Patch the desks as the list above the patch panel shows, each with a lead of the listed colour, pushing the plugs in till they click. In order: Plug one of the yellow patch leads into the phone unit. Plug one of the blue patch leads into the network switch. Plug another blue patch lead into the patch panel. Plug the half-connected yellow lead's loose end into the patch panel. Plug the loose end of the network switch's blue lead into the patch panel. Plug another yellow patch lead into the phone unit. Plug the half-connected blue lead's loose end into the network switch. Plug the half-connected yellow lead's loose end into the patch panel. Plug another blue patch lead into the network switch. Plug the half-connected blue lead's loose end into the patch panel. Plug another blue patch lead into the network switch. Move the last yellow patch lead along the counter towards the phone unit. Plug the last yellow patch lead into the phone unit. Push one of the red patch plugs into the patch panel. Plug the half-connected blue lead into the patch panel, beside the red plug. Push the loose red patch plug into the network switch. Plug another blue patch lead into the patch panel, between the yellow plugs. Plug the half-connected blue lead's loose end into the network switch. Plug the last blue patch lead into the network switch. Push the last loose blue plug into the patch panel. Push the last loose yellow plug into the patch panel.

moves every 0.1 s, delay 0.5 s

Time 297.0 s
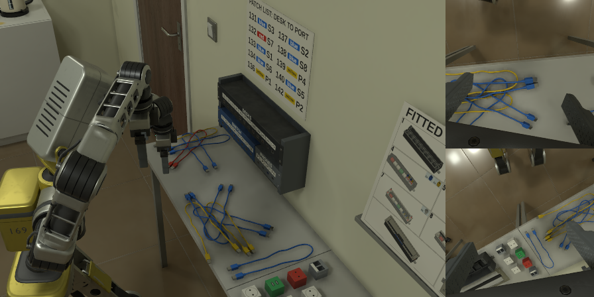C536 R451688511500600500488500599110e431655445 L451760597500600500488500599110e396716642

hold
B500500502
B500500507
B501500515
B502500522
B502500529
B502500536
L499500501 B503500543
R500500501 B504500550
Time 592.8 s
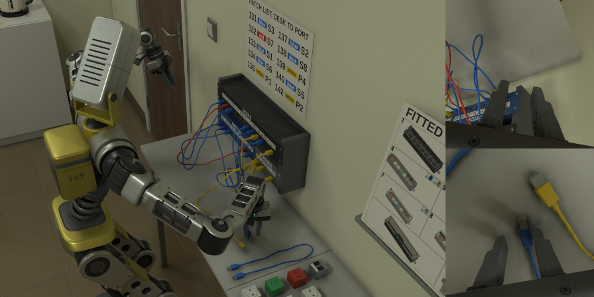C536 R525809559500600505400500491032e495744492 L450739697540591486533500594028e361715697

R500503497501500499487
R501506493502499499500
R501508490502499499500
R501509491
R499508495501500500500
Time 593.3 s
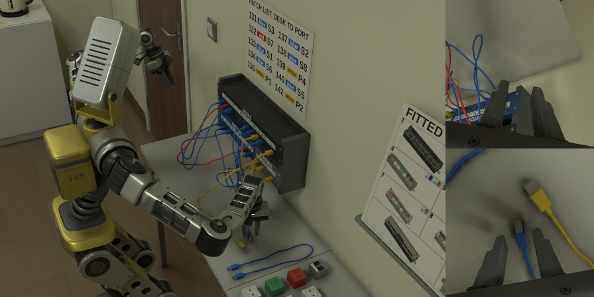C536 R524807558500600505400500491032e495743490 L450739697540591486533500594028e361715697

R500506498
hold
hold
hold
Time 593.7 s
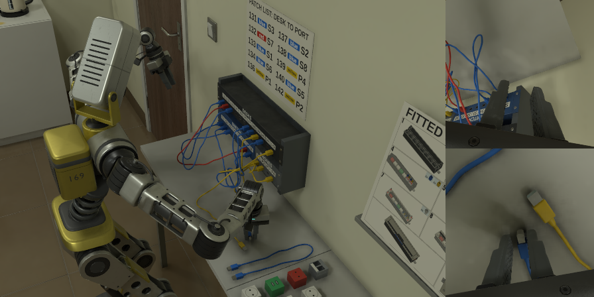C536 R524810555501600507400502490019e493743488 L450739697540591486533500594028e361715697

R500500501500500500481
hold
R500500500
hold
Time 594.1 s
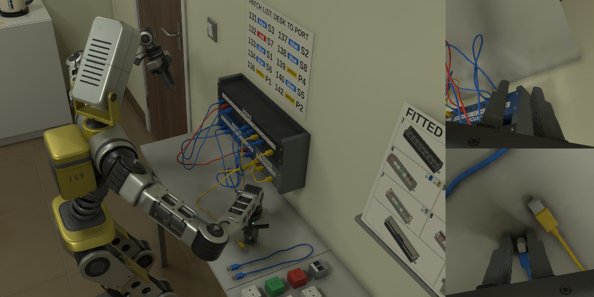C536 R524812554501600508400502490019e492743487 L450739697540591486533500594028e361715697

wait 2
R498497500500501502500 L503501491499497502500
R496492500501502504500 L506502480498493505500
R494487500502503506500 L510503468497489508500
R491485501503503509500 L513506460496485510500
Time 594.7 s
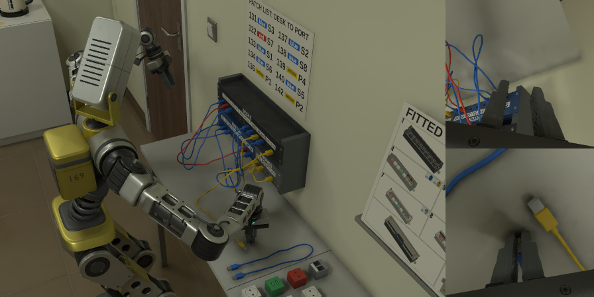C536 R524812554501600508400502490007e492743487 L450739697540591486533500594028e361715697

R486485504505504513500 L514509454495483512500
R481486506507505517500 L515511450493482513500
R477488508509506519500 L516512447491482512500e540486501
R474490509511506521500 L516513447491482511500e541486498
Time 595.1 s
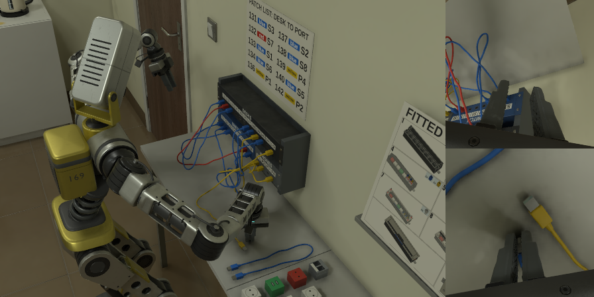C536 R523810554497600509400498492007e492743486 L451740691536592487526503596028e363715697

R473491510512506522500 L516513447490482510500e540490496
R473490510512506522500 L516513446489482510500
R473489510512507522500 L517512446488483509500
R474489510512507522500 L518512446488483507500
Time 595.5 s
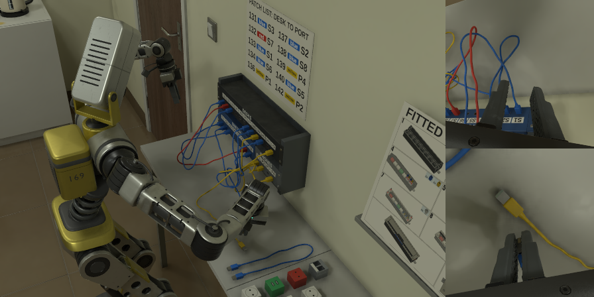C536 R516803556477596518403477498007e492741485 L458744671522596486500514599028e377711699

R476490510512506520500 L518513446487484506500
R478491509511505518500 L518514447486484506500e533503489
R483492506508504515500 L518516448486484504500e530504488
R488494504506503511500 L518519449486484503500
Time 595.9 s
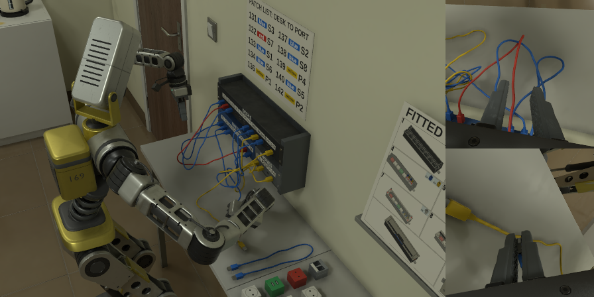C536 R505799560451580536415448500007e490743483 L465749648512597477471526592028e395706698

R494497502 L518522450487486502500
R498499501501500502500 L519524452488487501500
L519526453490489500500
R500500500500500500500 L518527454492492499500e530512479
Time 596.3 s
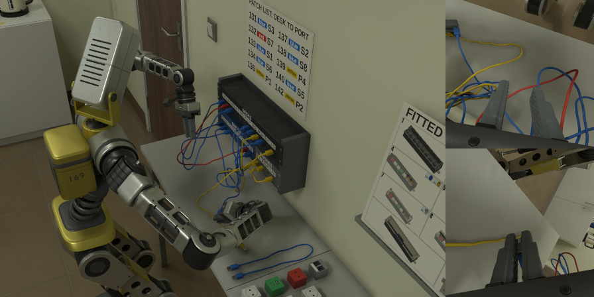C536 R495795564435556552433426496007e487745481 L473755624510592462447538576028e411707693

L518527454
L518527455498498499500
L517526458
L515523463
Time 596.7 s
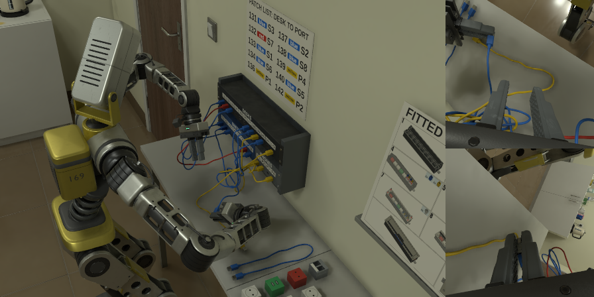C536 R492794565432548555439421494007e486747480 L481765603516584449432547556028e424712687

L512518471
L509513479e512505481
L505507490
hold
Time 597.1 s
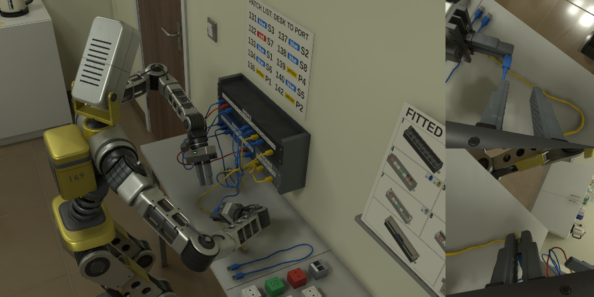C536 R492794565433549555439421495007e486747480 L488777583519581445429550550028e439717675

L501500501
hold
L501501500500500499496
L503505498
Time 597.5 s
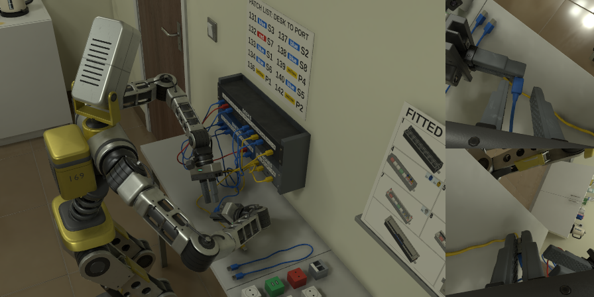C536 R492794565433549555439421495007e486747480 L492784571520581445429551550028e447722664

L505510496500500500500
L507514495
L507515495
L506512497
L504508499
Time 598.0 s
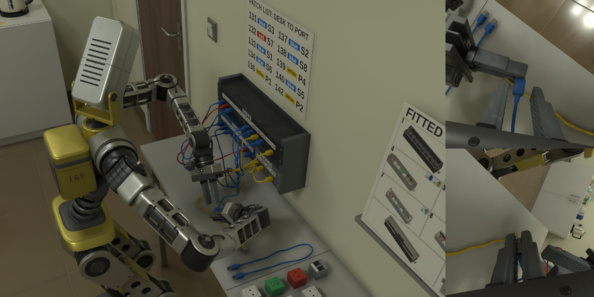C536 R492794565433549556439421495007e486747480 L493785571520581445430551549025e448722663

L502503499
hold
L500500500
L500500500500500500476
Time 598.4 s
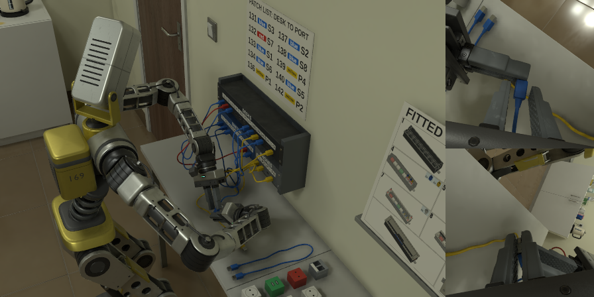C536 R492794565433549555439421495007e486747480 L495790569520581445430551549024e449726660

hold
L500500500
hold
hold
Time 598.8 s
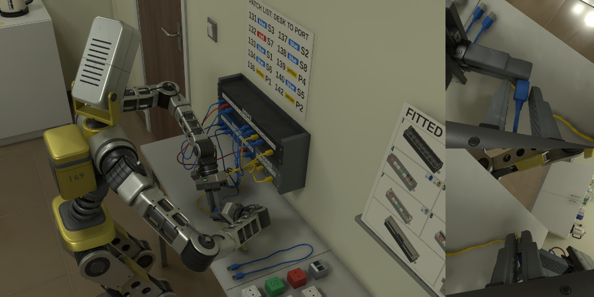C536 R492794565433549555439421495007e486747480 L496792568520581445430551549024e450728659

hold
R500501500500500500512
hold
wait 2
R501499499
